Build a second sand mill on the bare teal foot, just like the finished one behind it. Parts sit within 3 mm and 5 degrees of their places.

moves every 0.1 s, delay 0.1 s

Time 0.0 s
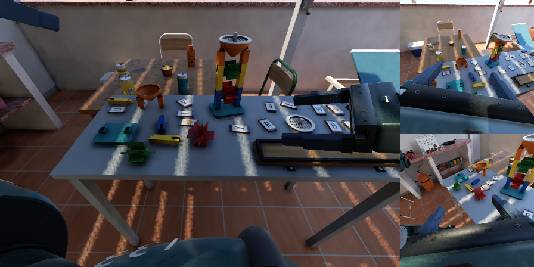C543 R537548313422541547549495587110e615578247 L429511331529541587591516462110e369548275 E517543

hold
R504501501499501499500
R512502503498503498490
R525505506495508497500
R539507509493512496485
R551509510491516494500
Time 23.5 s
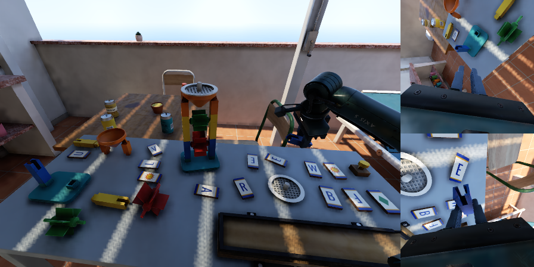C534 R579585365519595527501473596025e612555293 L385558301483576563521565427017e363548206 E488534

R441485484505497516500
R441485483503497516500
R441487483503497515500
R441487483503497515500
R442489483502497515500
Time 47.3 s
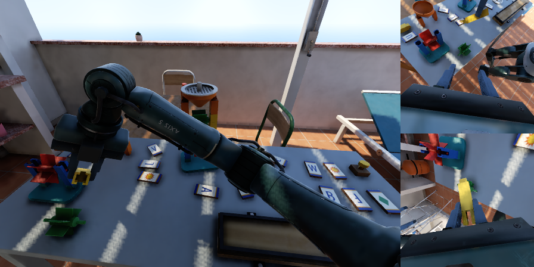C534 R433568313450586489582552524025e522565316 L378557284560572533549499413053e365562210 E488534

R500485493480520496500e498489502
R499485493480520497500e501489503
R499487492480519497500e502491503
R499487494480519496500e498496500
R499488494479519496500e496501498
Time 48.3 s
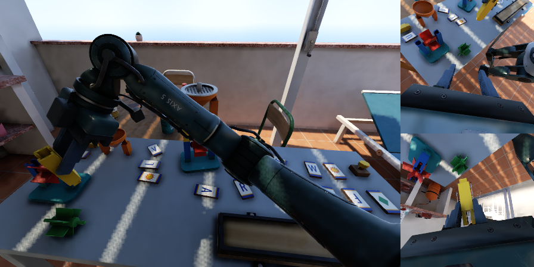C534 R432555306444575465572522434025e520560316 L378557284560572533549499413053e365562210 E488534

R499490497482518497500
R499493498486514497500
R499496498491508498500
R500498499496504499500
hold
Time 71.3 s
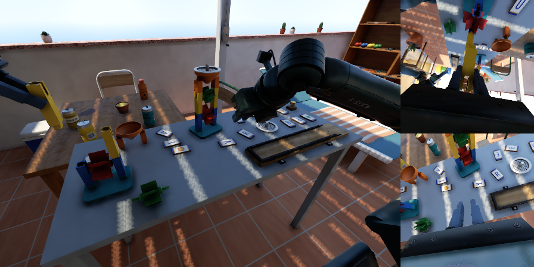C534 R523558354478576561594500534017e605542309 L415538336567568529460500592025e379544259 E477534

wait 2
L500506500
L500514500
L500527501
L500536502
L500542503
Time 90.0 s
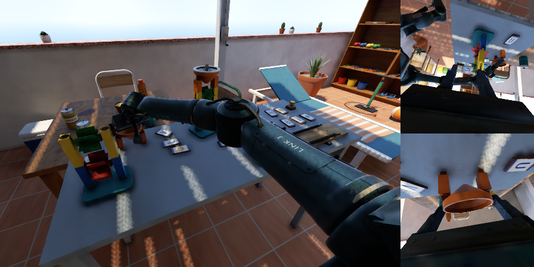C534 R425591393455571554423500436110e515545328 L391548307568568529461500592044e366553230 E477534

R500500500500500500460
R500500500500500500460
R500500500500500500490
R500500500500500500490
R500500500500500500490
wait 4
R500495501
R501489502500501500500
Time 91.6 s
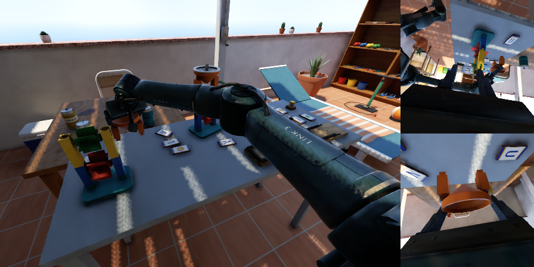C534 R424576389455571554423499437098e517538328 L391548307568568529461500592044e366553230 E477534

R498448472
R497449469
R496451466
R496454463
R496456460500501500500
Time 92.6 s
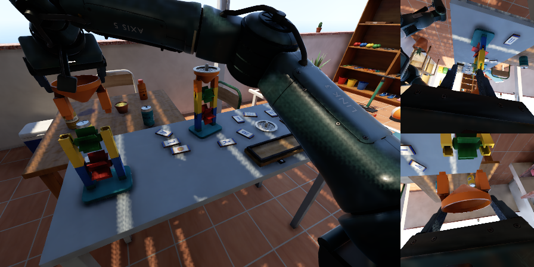C534 R421533351456571555422500437098e519511321 L391548307568568529461500592044e366553230 E477534

R498510483
R499512493
R500510498
hold
hold
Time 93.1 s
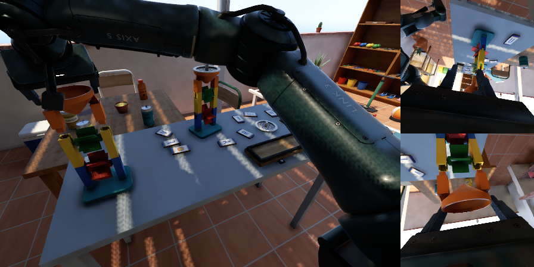C534 R420537344456571554422500437098e518510321 L391548307568568529461500592044e367553230 E477534

hold
R500500500
R500501500
R500502499500501500500
R500503498
R500504498
R500504498501500500500
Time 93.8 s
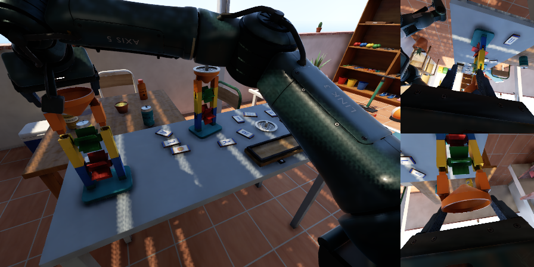C534 R421538344456571555422500438098e518511321 L391548307568568529461500592044e367553230 E477534

R500505499
R500504499
R500504500
R501504500
R500505500
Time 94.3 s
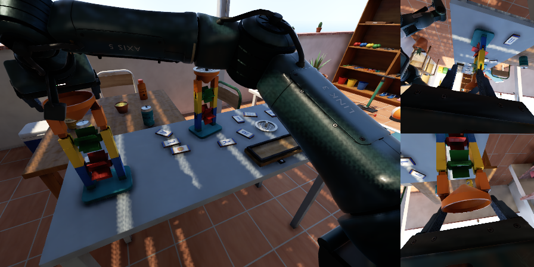C534 R420541343456571556422500438098e518511321 L391548307568568529461500592044e366553230 E477534

R500507500
R500510500
R500512500
R500501501499500499500
R499500501498500499500
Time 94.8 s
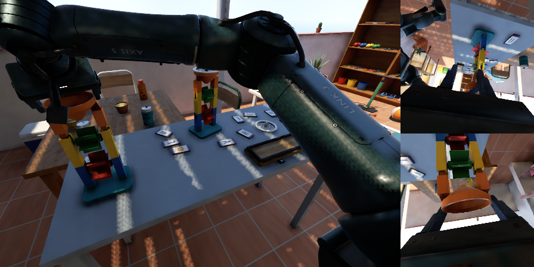C534 R421541343455569557422501438098e519511322 L391548307568568529461500592044e366553230 E477534

hold
hold
hold
R500501500
hold
R500501500499500500500
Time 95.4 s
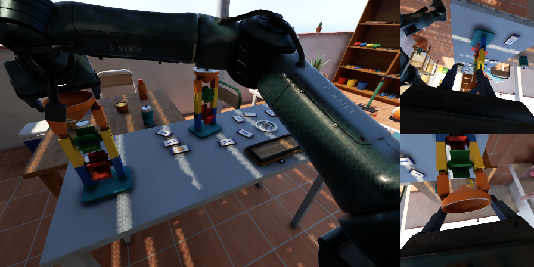C534 R421541343456570556422500438098e518511322 L391548307568568529461500592044e366553230 E477534

R500500501
R499500502498500499500
R499499501498500499500
R500500500498500499500
hold
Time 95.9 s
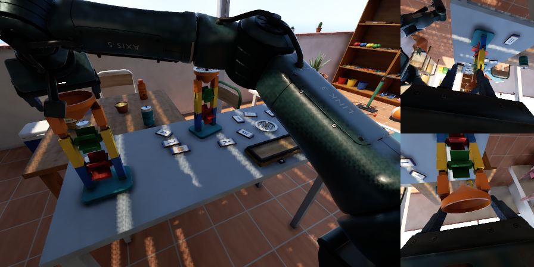C534 R420541344457572554422500438098e518511321 L391548307568568529461500592044e367553230 E477534

R501501500499500500500
R500503500
R500504500
R500506500
R500509500
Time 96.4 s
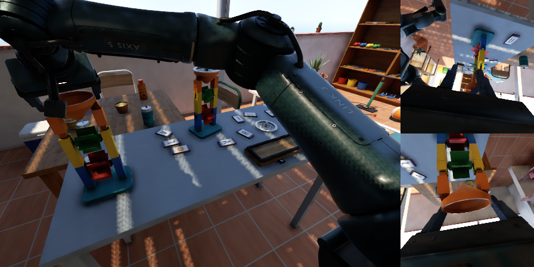C534 R420541344457572554422499438098e518512322 L391548307568568529461500592044e366553230 E477534

R500511500
R500500501500500500500
R499501501498500499500
hold
hold
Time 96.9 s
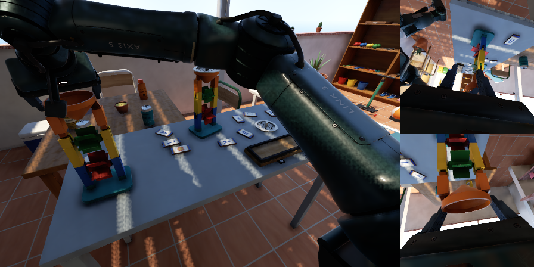C534 R421541344457572554422499438098e518511321 L391548307568568529461500592044e367553230 E477534

hold
R500501500
hold
R500501501
R500500502
R500499501
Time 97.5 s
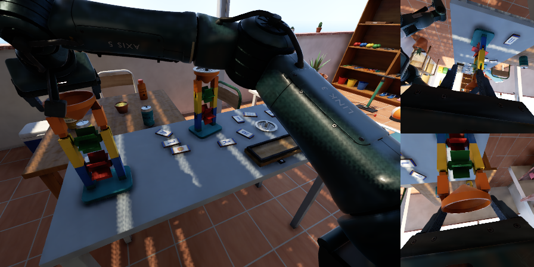C534 R420541344457572554422499438098e518512322 L391548307568568529461500592044e366553230 E477534

R500498500499500500500
R500498499
R501499499
R501501499
R500502499
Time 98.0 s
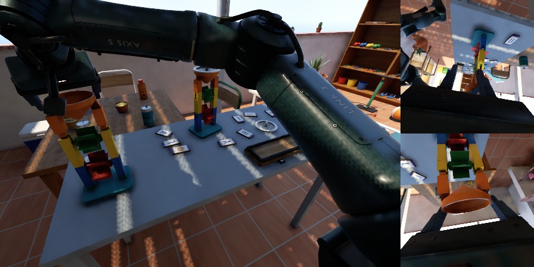C534 R421540343457573553422499438098e518511321 L391548307568568529461500592044e367553230 E477534

R500504499
R500505500
R500506501
R500505500
R500505499
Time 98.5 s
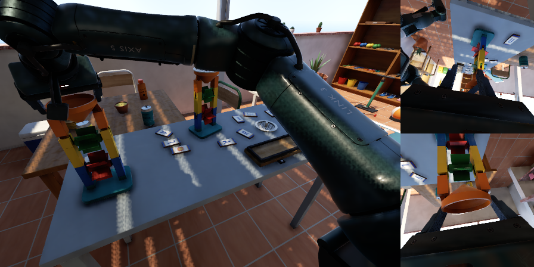C534 R421543343457573553422499438098e518512322 L391548307568568529461500592044e366553230 E477534

R500504500
R500504500
hold
hold
hold
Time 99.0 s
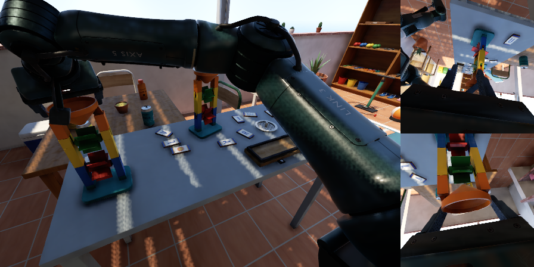C534 R421544343457573553422499438098e518513322 L391548307568568529461500592044e366553230 E477534

R500501500500500501512
hold
hold
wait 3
R501498499
R503494496
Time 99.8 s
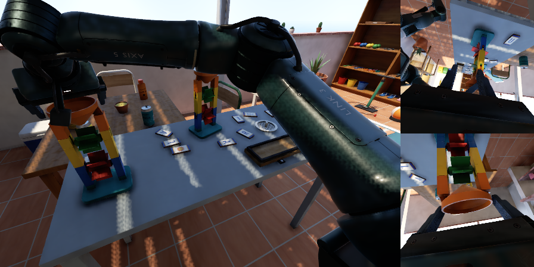C534 R421544343456573553422498438110e519513323 L391548307568568529461500592044e366553230 E477534

R506487492
R509481489
R512476488
R516474490499501501500
R523479498498504502500
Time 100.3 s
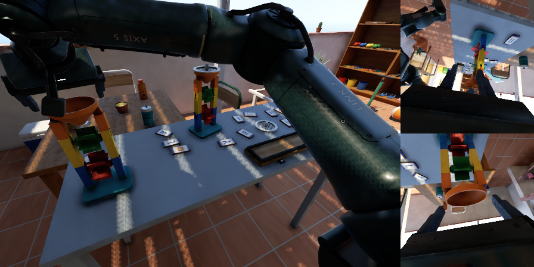C534 R424537339456572553422498438110e521509322 L391548307568568529461500592044e367553230 E477534

R531488508498507503495
R540499519497511504500
R547509528497514505491
R550515532496515505500
R550517532496515504491
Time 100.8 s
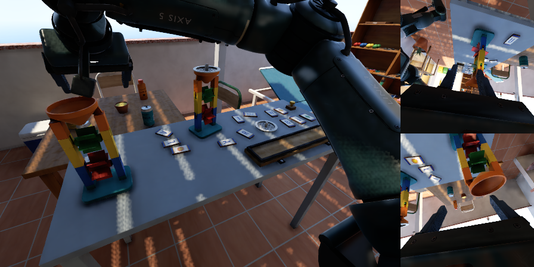C534 R442532345460572557414491451098e537508325 L391548307568568529461500592044e367553230 E477534

R550519532497515503500
R550520532497515503492
R550519532497515503500
R550520531497515502491
R550521531498516501500
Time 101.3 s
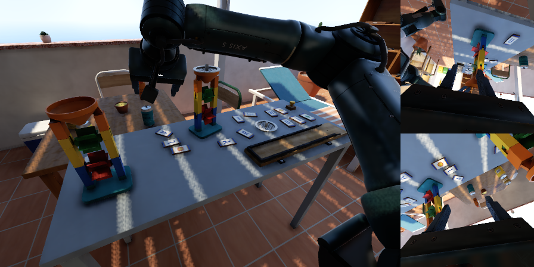C534 R469542362471573562404482477082e558516328 L391548307568568529461500592044e366553230 E477534

R550522531498516501492
R550522532498516500500
R550523531498515500491
R550524531498515499500e523511494
R550524531499516499492e520510494
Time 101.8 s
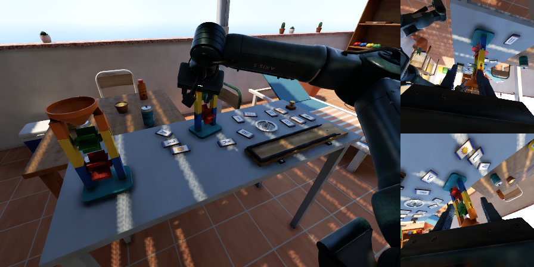C534 R496554378488575565402480505057e574524327 L391548307568568529461500592044e366553230 E477534

R549524530499516499500e516510495
R549525529499515498495
R550526529499515497500
R549526529499515497497
R548526529499515496500
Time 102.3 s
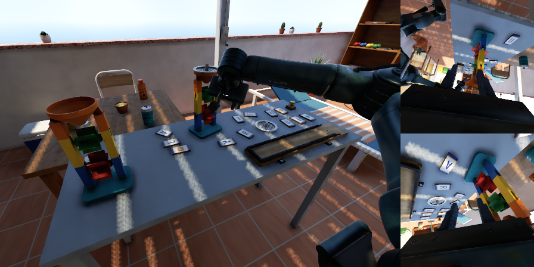C534 R522567394509577563407484533044e583530324 L391548307568568529461500592044e366553230 E477534

R547526528499514496500
R547527527499514495500
R548528527500514495500
R548529527500514494500
R547528527500513494500
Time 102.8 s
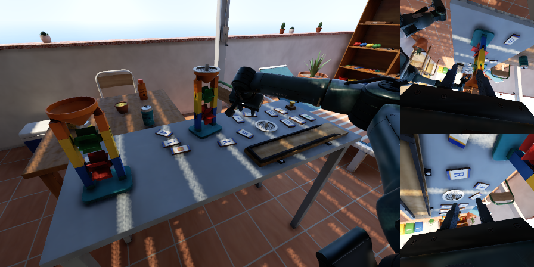C534 R548582409531576556418491557041e583536325 L391548307568568529461500592044e366553230 E477534

R543527525500512494500
R538524522500511495500
R527518517500508496500
R517511511500505497500
R507505505
